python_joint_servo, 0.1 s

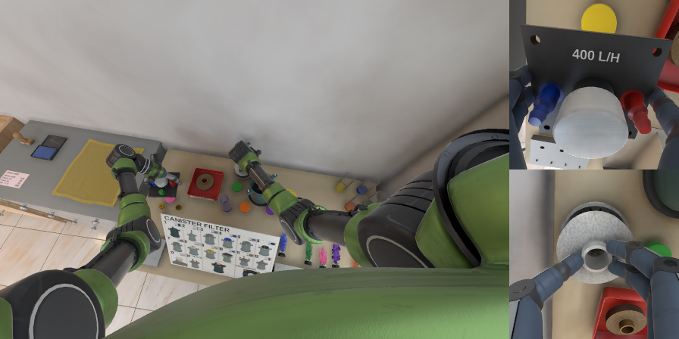R joints -19 13 70 -25 -49 -140, 583 -82 78, 0 0 -100, -99 17 0, 23, tips 0 -19 145, 12 21 147, -12 21 147. L joints 15 23 62 35 -104 63, 563 286 111, 0 0 -100, -26 -97 0, 113, tips 0 64 146, 12 -66 147, -12 -66 147. Torso joints 759. Base. Head -14 63. Camera 97 -14 984, 44 -11 -89, -25 -97 0
right.servo_j([-0.337, 0.227, 1.216, -0.429, -0.855, -2.447])
right.gripper.move(0.023)
right.move_thumb(0.000, -0.019, 0.145)
right.move_index(0.012, 0.021, 0.147)
right.move_middle(-0.012, 0.021, 0.147)
left.servo_j([0.259, 0.393, 1.075, 0.608, -1.811, 1.091])
left.gripper.move(0.113)
left.move_thumb(0.000, 0.064, 0.146)
left.move_index(0.012, -0.066, 0.147)
left.move_middle(-0.012, -0.066, 0.147)
torso.move(0.759)
base.move(0.000, 0.000, 0.000)
head.move(-0.250, 1.097)

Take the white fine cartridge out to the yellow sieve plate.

right.servo_j([-0.337, 0.209, 1.330, -0.399, -0.942, -2.496])
right.gripper.move(0.008)
right.move_thumb(0.000, -0.009, 0.141)
right.move_index(0.012, 0.013, 0.144)
right.move_middle(-0.012, 0.013, 0.144)
left.servo_j([0.259, 0.392, 1.081, 0.608, -1.815, 1.094])
left.gripper.move(0.098)
left.move_thumb(0.000, 0.019, 0.146)
left.move_index(0.012, -0.030, 0.149)
left.move_middle(-0.012, -0.030, 0.149)
head.move(-0.249, 1.097)
